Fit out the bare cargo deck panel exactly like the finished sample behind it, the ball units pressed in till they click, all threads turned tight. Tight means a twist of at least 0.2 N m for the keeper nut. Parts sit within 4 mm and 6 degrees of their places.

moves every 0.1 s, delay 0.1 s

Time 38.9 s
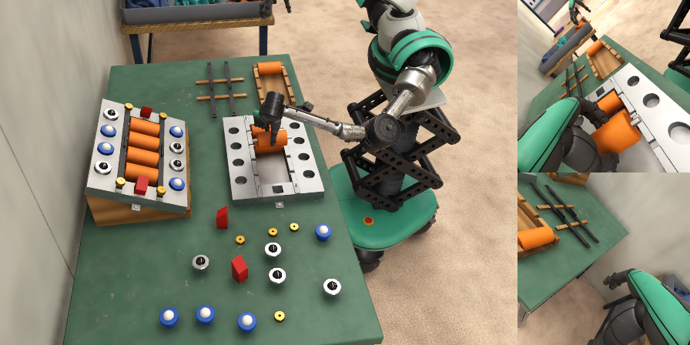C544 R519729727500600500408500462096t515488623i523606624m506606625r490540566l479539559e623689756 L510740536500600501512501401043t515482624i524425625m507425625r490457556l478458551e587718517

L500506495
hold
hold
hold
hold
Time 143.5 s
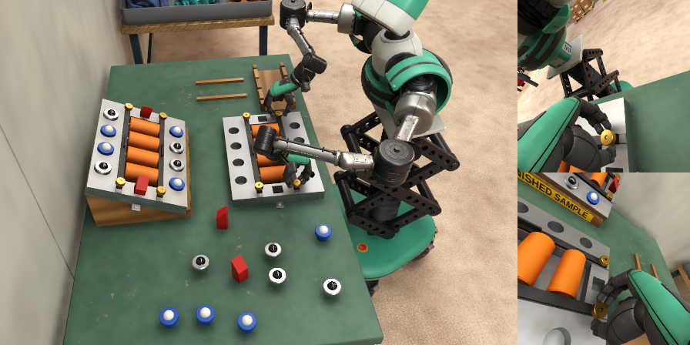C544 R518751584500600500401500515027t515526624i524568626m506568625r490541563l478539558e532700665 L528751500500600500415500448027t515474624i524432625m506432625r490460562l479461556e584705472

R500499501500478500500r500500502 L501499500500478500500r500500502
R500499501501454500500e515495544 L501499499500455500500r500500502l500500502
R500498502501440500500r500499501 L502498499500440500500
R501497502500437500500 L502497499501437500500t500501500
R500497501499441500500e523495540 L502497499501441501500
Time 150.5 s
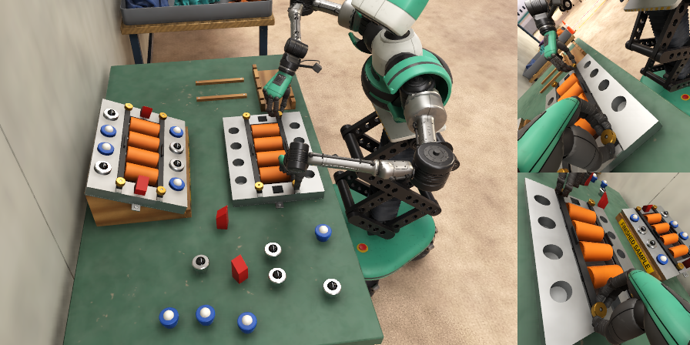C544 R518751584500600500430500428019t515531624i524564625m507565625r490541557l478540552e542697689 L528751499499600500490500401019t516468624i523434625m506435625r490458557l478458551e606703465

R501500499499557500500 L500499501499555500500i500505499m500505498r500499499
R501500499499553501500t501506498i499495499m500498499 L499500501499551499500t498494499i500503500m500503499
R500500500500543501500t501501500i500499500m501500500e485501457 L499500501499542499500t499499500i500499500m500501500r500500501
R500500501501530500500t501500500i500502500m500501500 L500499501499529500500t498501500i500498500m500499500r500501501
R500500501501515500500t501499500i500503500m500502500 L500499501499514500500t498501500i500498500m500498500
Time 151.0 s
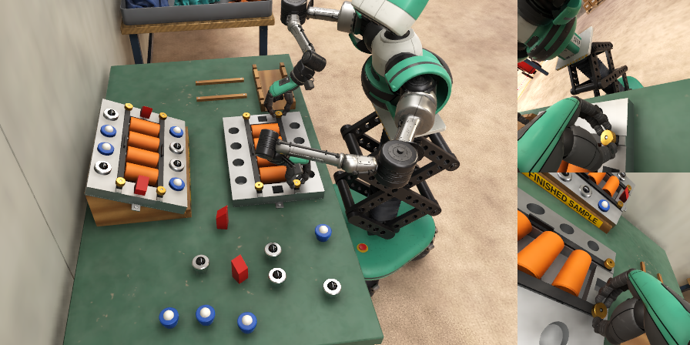C544 R518751584500600500400500507021t514529624i525564626m506565625r490542556l478541551e533698669 L528751500500600501419501441021t518470624i524434625m506435625r490458556l478458551e586706471

Rt501499500i500503500m500503500 Li500498500
L500500500i499500500
Rm500501500 Lt500500499i500501500
hold
L501500500500499500500i500501500
R500499499500497500500 L501500500500482501500e511496494
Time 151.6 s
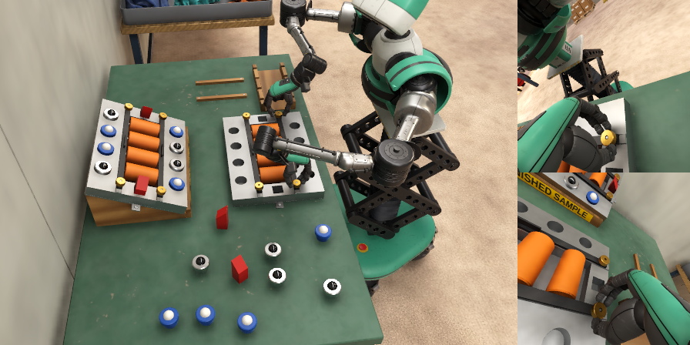C544 R518751584500600500401500515025t515528624i525568626m506568625r490542556l478541551e532698665 L528751500500600500415500447024t516471624i523433625m506433625r490459557l478458551e584706472

R500499498500492500500 L501499499500461501500
R501498498500489500500 L502498498500446500500t500499500
R501497499500489500500 L502497499501443500500
R501499500500489500500 L502498499501442500500
R500500501500489500500t500499500r500499504l500500503e504496512 L501499500501442501500
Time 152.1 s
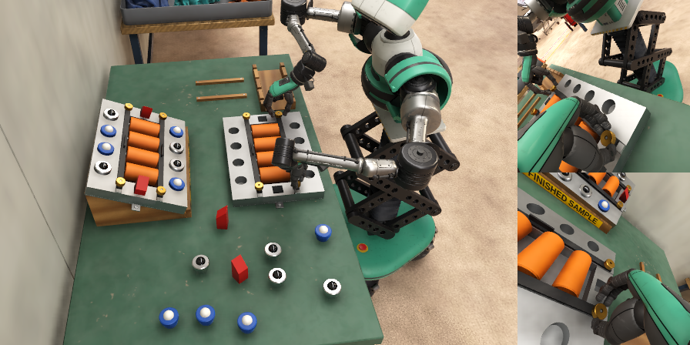C544 R518751583500600500400500500025t515528625i525568626m506568625r490542556l478541551e532698668 L529751500500600500473500404023t517471624i523433625m506433625r490459557l478458551e597704467

R500500501500489500500i499500500l500499503 L501499500500442501500
R500499501500489500500r500499507l501498506 L501499500500442501500
R501500500500489500500t500499500 L502500500501442501500
R500500500500489500500r500500504l500500503 L501500500501443501500e543490504
R500500500500490500500l500500502 L500499501501447501500
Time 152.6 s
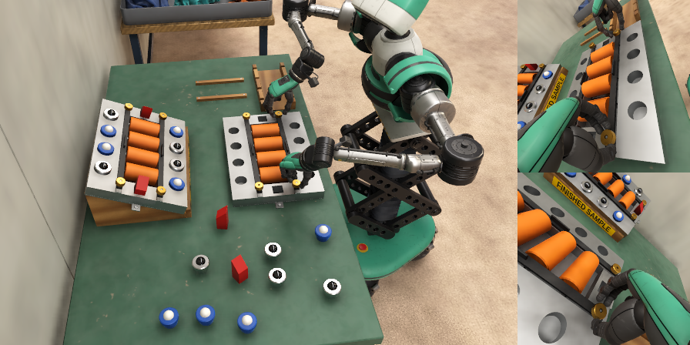C544 R518751584500600501402500481026t515526624i524568626m506568625r490540564l479539557e534697674 L529751500501600499567499426024t517471624i523433625m506432625r490459557l478458551e622698465

R500500501500491500500r500500502 L500499501500451502500i500502499
R500500500500491500500 L500500501500453501500
R500500500500491500500l501500501 L501501501500453501500
R500501500500491499500 L500501501500452501500
R500501500500492500500 L499500500500457501500i499502500
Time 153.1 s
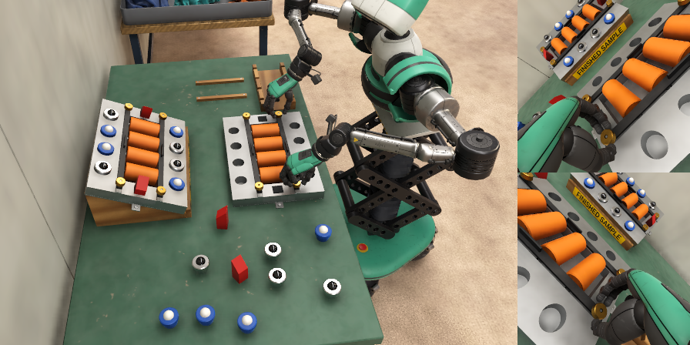C544 R518751584500600501406500465027t515526624i524568626m506568625r490540566l479539559e536697678 L529751500501600500600499501023t517471624i524433625m506432625r490459557l478458551e632695466

R500501500499493500500t500502500i500497500m500498500 L498500500500465501500t498502501i500499500r500501507l501503507
R501501500t500505500i500494500m500495500 L499500500500479501500t498498501m501500500r500501509l501503509
R501500501500498500500t500505500i500494500m500495500 L500500500500491501500i500498500m500499500
Rt500505500i500495500m500498500 Lt500495500
R501500500t501509497i499495498m500496498r500500499 Lt501492498i500503500m500504499l501500500
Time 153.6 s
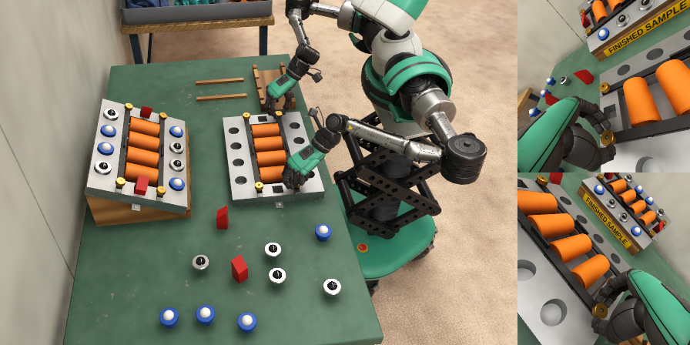C544 R518751584500600500410500457021t515529625i524564626m506565626r490540566l479539559e537698681 L529751500500600500591501542024t515471625i524432625m506432625r490460565l479461559e624697465

Rt502520493i498489496m499490495r500500497l500500498 Lt502481493i499509498m500510497r500500497l500500497
Rt503526490i497486495m499486494 Lt503471487i498514496m499514494
Rt502520493i498488496m500489496r500500497l501500497 Lt503471488r500500497l501500497
R500499500500501500500t502519493r500500497 L499499500500501500500t503471488i499513496m499513495r500500497l501499498
R500499500500510500500l501501498e496496492 L499499500500510500500l501499498
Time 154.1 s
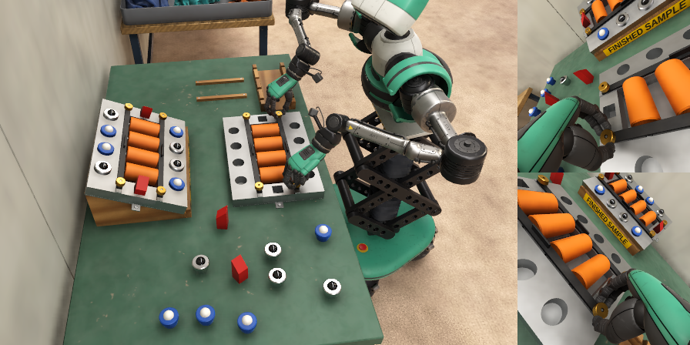C544 R518751584500600500410500457018t515531624i524563626m506565625r490540563l479540557e537698681 L529752501500600500591500542018t515468624i523434625m505436624r490460562l479461556e624697465

R500500501500522500500r500500497l500500498 L500499500500522500500r500500497l500500498
R500499501500529500500 L500499500500529500500l500500498e519497503
R500499501500531500500r500501497l500500498 L500499501500531500500r500499497l500500498
R500500502500531500500t503520493m499488495r500501497l500501498 L500499502500531500500
R500500502500531500500l500501498e491501471 L501499502500532500500t501472488r500499498l500499498
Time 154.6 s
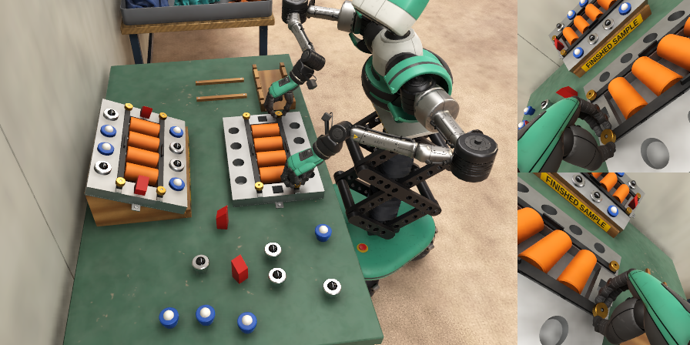C544 R518751584500600500400500496018t514531624i524563625m507565625r490541559l479540554e534698672 L529752500500600500600500503017t517467624i524435625m505436624r490459558l479460553e631696466

R500500502500531500500t504523491i497487495m499487494r500501498l500501498e493490469 L501499503500532500500
R501499502500531500500t505526490i497486495m499486494e495477470 L501499503500531500500
R501499503500522500500t506528489i497485495m499485494r500501499l500501499 L501499504500522500500t499473488i497514496r500499499l500499499
Ri497486495m499483493r500502499
Rt510528489 Lt495473488r499499499
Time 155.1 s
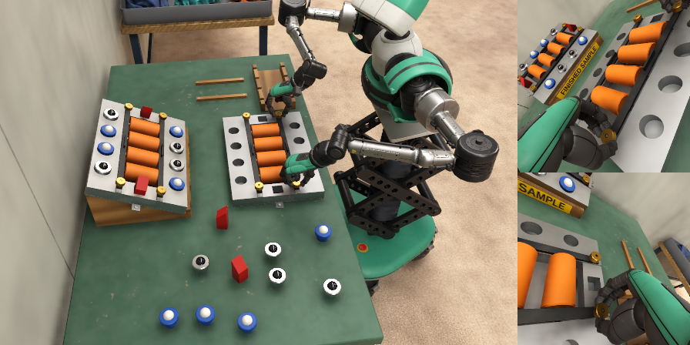C544 R518752583499600500409499541017t510532623i525561625m506566626r490542556l478542551e531693658 L529752499499600500591501459016t521467624i523433625m504438624r490458557l478459551e631695466

L502499505
Rt510524491i497489496m499485493 Lt496477491i499513496m502509496
Rt504510497i499495498m499494497 Lt497490497i500506499m501504499r501500500
Rt499500500i500501500m500501500 Lt500501500i500499500m500499500
Rt499499500 Lt500501500
Rt499499500i499501500m500502500 Lt500501500i500498500m500498500
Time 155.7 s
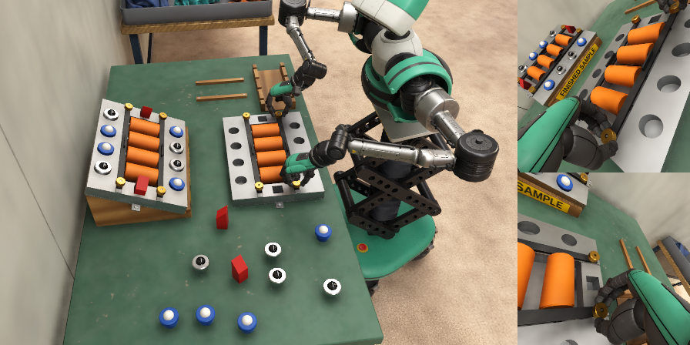C544 R518751584499600500409499541019t511531624i525563625m507566625r490543556l478542551e531693658 L529751500499600500591501458018t521468624i523433625m504437625r490458556l478458551e631695466

R501500501500500499500t500498499i499501499m500503500 Lt501501499
Rt500497499i500502499m500504500e500496500 Li500499500m500500499
Rt500497500m500501501 Li500502500
R500499500500499500500t500498500m500500501 L501499500500499500500
R499498499500485500500m500499500e503490511 L500499499500485500500i500502500
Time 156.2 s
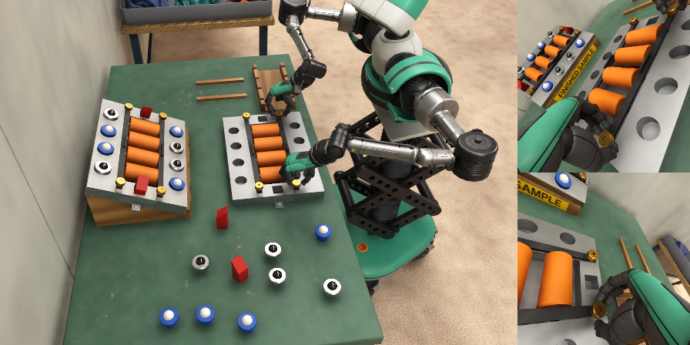C544 R518752584500600500409500542026t510527623i525567625m507570626r490543556l478542551e531692658 L529751501500600500591500458023t521470623i523432625m504433624r491458556l478458551e631696466

R498497497500467500500 L499499497500468499500m500502499
R499497498500455500500t502500500i499501500r500500503l501498502e511490539 L499498498500456500500
R500499500500452500500t503500501i499501501m500499500r500499504l500499503 L499498500500451500500
R501500501500457500500t504500501i499501501r500497507l501498506 L499499501500456501500m500501500
R501502501500466500500t503499501m499498499r500497508l501499507 L499501501500466501500t494503501i501500500m501499501r499501505l500502504
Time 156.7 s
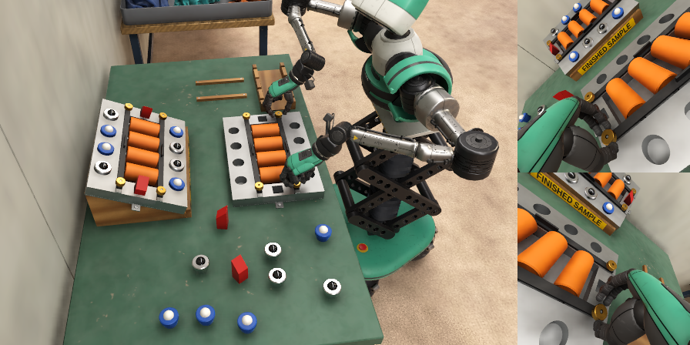C544 R518751583500600501401500489027t512526623i525568625m507569626r490543558l478540553e534688671 L529751500501600500599499510022t521470623i523432625m504435624r491458556l478458551e630695466

R500501500499479500500t502504500i499494500m499494499 L499501500500480501500t494500501m503501502r499502510l501503509
L500501499500491501500m502502501
Rt501505500i500494500m500495500 L501500500500498500500t498497500m501504500
Rt501502500i500499500m500499500 Lt500499500i500501500m500501500
Rt501512497i499494498m500494498r500501498l500500498 Lt501489497i499506499m500505498r500500499l500499499
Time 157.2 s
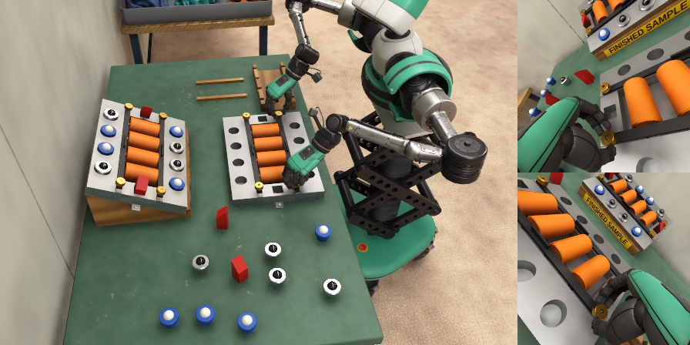C544 R518751584500600500410500457021t515528624i524563626m506564626r490540566l479539560e538690680 L529751500500600500591500542023t515471624i524433625m506436625r490460566l479461559e624697465

Rt502522492i498490496m500490495r500500497 Lt502481494i498510497m500509496r500500497l501500497
Rt503525490i498488495m500488494l500500497 Lt502479492i498510497m500511495l501500497
Rt502517494i499493497m500492496r500500497 Lt501483495i499508498m500509497r500500497l501500497
R500499500500509500500r500500497l501501498e496497492 L500499500500509500500r500500497l501500497
R500499501500520500500t501516495r500500497l501501498 L500499501500521500500
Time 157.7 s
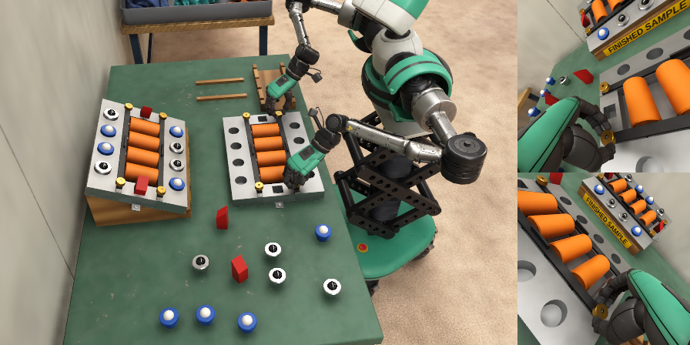C544 R518751584500600500410500457018t515530624i524562625m507564625r490540563l479539557e538690680 L529752500500600500591500542019t516469624i523435625m506437625r490460563l479461557e624697465

R499499502500528500500r500500497l501501498 L500500502500529500500r500500497l500500498
R499499502500531500500t503517495m499490496l500500498e490497472 L500500503500531500500t500481494i499509497m500510496l500500498
R499499503500532500500t505519494i498492498m499489496r500501497l500500498 L501500504500531500500t499479492i499511496r500499497
R500499504500532500500t507522493i498491497m499487495l500500498 L501500505500531500500t497476491i498513496m500511495l500499498
R501499504500531500500t508524492i497490497l500501498e493502473 L502500506500532499500r500499498
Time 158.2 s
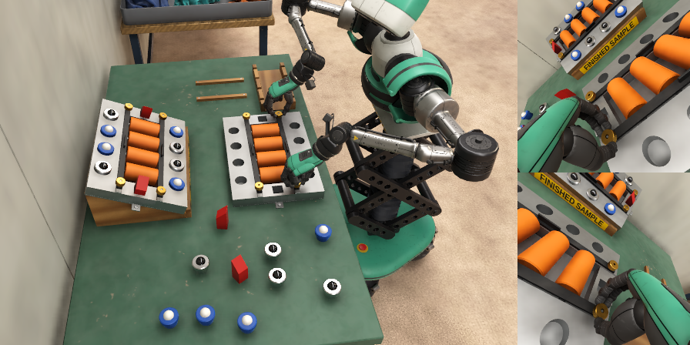C544 R518751583500600500400500501018t512530623i524561624m506564625r491540559l479540553e533689668 L529751500500600500600500499018t519468624i524434625m506438625r490460559l479461553e631695466

R502499504501531500500r499501499e495493471 L503499507500532499500t496477491r500499498
R502499503501523500500i497488496r499501499e498487477 L503499507501524500500l500499499
Rt509523491r499501499l500501499 L503499507501512500500
L503499508t494478491r499498499
hold
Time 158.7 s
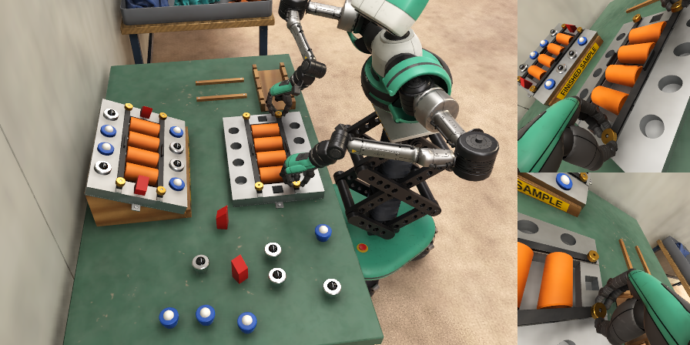C544 R518751584500600501409500541016t511531623i524563625m506562624r490542557l478542551e531686657 L529751499499600500591501459017t520467624i523434625m505438625r490459556l478459551e631694466

Rt510523492i497486495m499491496r500501499
Lt492478491l500499500
R501499502
R502498503
Rt511523491m500493496
Lt492478491
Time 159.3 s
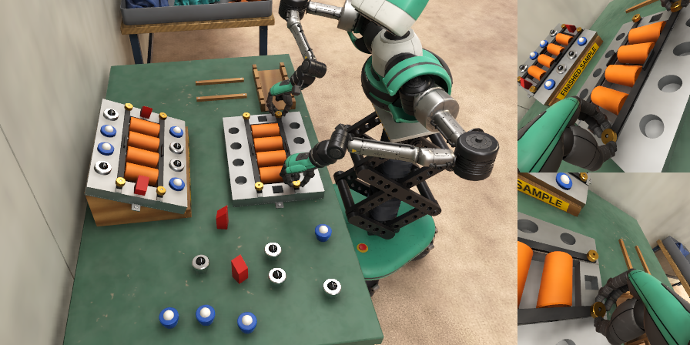C544 R518751585500600501409500541015t513531623i525564625m505560624r490543556l478542551e531686658 L529751499499600499591501459017t519468624i523434625m505438625r489457556l478458551e631694466

Ri497484494m500494497
hold
Rt507517494i497487496m500496498 Lt494484494i499511497m501508496
Rt502506499i498496499m500499500 Lt498494498i500504499m500503499
Rt500499500i499500500m500501500 Lt500501500i500499500m500499500
Rt500499500i500501500m500501500 Lt500501500m500498500
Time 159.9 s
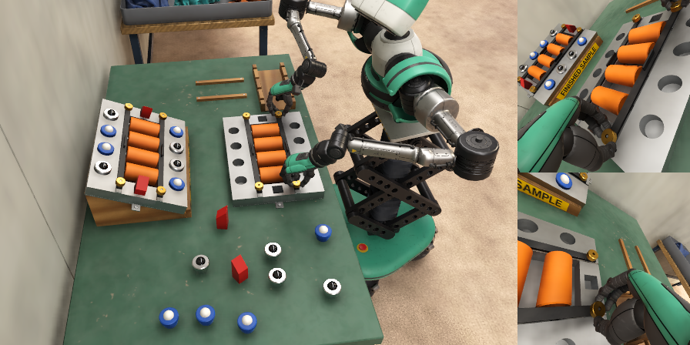C544 R518751585500600501409500541016t513531623i525564626m505560623r490543556l478542551e531686658 L529751500499600499591501459018t518468624i523434625m504438625r489457556l478458551e631694466

Rt500499500i500502500m500502500 Lt501501500i500497500m500499499
Rt500498500i500502500m500503500 Lt501501500i500497500m500500499
Ri500502500 Li500499500
Li500501500
R500500500500497500500t501498500m500502501r500498503l500500502 L500500499500497500500m501502499
